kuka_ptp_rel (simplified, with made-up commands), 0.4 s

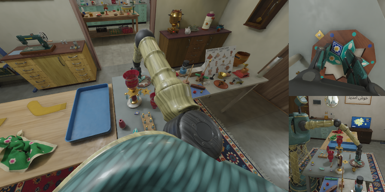R joints 106 32 -10 60 1 -44 -37, 799 -702 50, 0 0 -100, 5 -100 0, 46. Torso joints 831. Base. Head -48 49. Camera 104 -59 816, 44 -48 -76, -74 -67 0

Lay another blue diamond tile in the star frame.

PTP_REL {A1 11.37, A2 0.25, A3 -6.36, A4 14.39, A5 -0.32, A6 5.22, A7 3.84}
